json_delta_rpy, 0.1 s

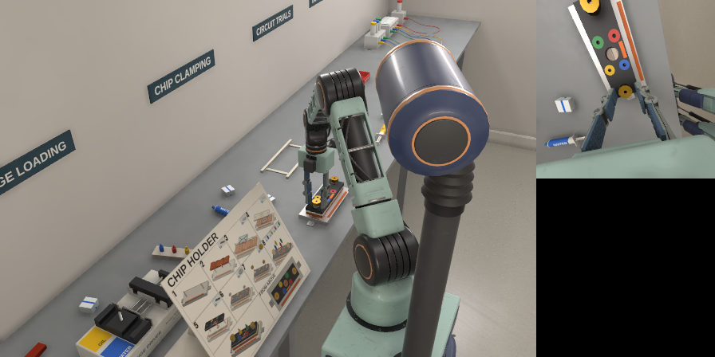R 373 -412 74, -1 0 -100, -100 7 1, 41. Base. Camera -165 788 1011, 43 -72 -55, -87 -49 -4

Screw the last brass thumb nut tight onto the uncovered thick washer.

{"arm": {"position": {"x": -0.2, "y": -0.5, "z": -0.3}, "rotation": {"roll": 0.2, "pitch": 0.1, "yaw": 11.8}}}
